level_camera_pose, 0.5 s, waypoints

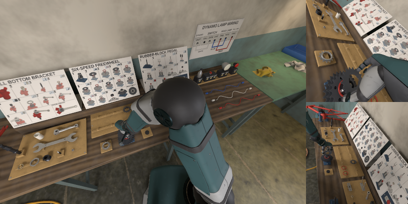R -184 690 337, 0 100 2, -76 -2 65, 49, tips 15 4 125, 15 90 126, 7 45 63. Base. Camera 796, 0 77 64, 100 0 0
R454672334500600502424498565049t500500500i500500500m500500500 B500500500

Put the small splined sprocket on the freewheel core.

R456673334500600503424498566033t501512500i501489501
